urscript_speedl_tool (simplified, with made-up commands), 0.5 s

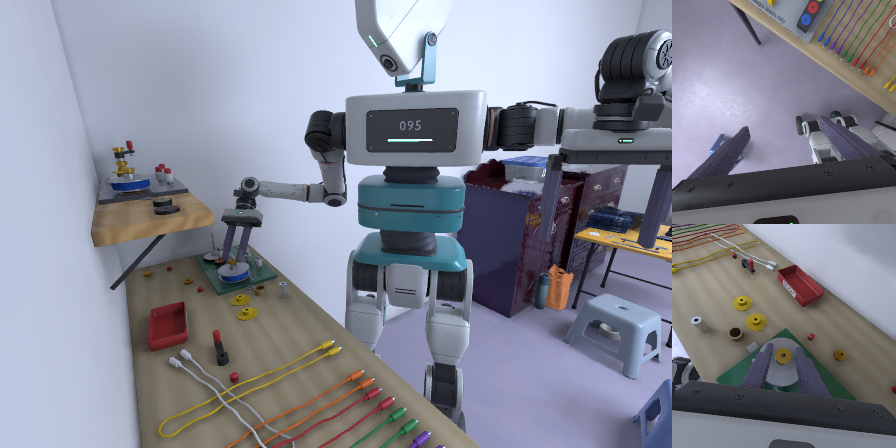R -352 429 969, -16 76 -63, -97 0 25, 41. L 412 197 490, 0 100 0, -96 0 28, 128. Base. Camera 515, -1 32 95, 100 3 0

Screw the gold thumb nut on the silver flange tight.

right: speedl(in_tool([-0.003, -0.001, 0.003, 0.11, -0.62, -0.19]), a=5)
right: rq_move(174)
left: speedl(in_tool([0.000, 0.000, 0.000, 0.00, 0.00, 0.00]), a=5)
left: rq_move(0)
set_base([0.000, 0.000, 0.000])
